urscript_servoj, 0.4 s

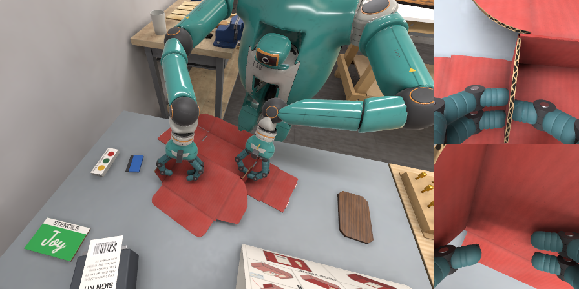R joints 82 23 -67 57 63 -75 -72, 623 -52 50, 27 1 -96, -52 85 -14, 44, tips 0 -31 129, 12 29 129, -12 30 131. L joints 78 49 -87 112 -136 72 3, 482 125 25, 46 3 -89, 5 -100 0, 0, tips 0 10 127, 12 -5 129, -12 -6 130. Torso joints 480. Base. Camera 830 215 607, -54 -34 -78, -56 83 2
servoj([1.4234, 0.4064, -1.1625, 0.9920, 1.1080, -1.3022, -1.2545]) # right
rq_move(166) # right
set_thumb([0.000, -0.031, 0.129]) # right
set_index([0.012, 0.029, 0.129]) # right
set_middle([-0.012, 0.030, 0.131]) # right
servoj([1.3539, 0.8521, -1.5114, 1.9521, -2.3727, 1.2648, 0.0602]) # left
rq_move(255) # left
set_thumb([0.000, 0.010, 0.127]) # left
set_index([0.012, -0.005, 0.129]) # left
set_middle([-0.012, -0.006, 0.130]) # left
set_torso([0.480])
set_base([0.000, 0.000, 0.0000])

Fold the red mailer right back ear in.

servoj([1.3832, 0.5334, -1.1886, 1.1776, 1.1370, -1.3168, -1.4970]) # right
rq_move(164) # right
set_index([0.012, 0.032, 0.131]) # right
set_middle([-0.012, 0.031, 0.131]) # right
servoj([1.3471, 0.8472, -1.5177, 1.9375, -2.3797, 1.2620, 0.0657]) # left
set_thumb([0.000, -0.003, 0.121]) # left
set_index([0.012, 0.006, 0.124]) # left
set_middle([-0.012, 0.006, 0.124]) # left
set_torso([0.478])
set_base([0.000, 0.000, -0.0002])
